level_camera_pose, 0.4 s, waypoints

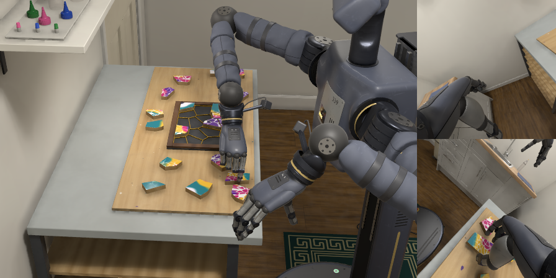R 94 984 1354, 0 100 0, 8 0 -100, 30, tips 15 16 125, 15 78 125, 7 44 74, -10 40 66, -22 39 60. L 125 787 904, 0 100 0, 98 0 20, 96, tips 15 12 123, 21 -106 124, 4 -106 125, -13 -107 122, -28 -104 102. Base. Camera 1867, 1 54 84, 100 -1 0
R524746589500600500508500400030t500500500i500500500m500500500r500500500l500500500 L531697476500600500598500520096t500500500i500500500m500500500r500500500l500500500 B500500500

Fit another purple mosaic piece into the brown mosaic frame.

R524749589500600500508500400021t500505500i500490500m499500500
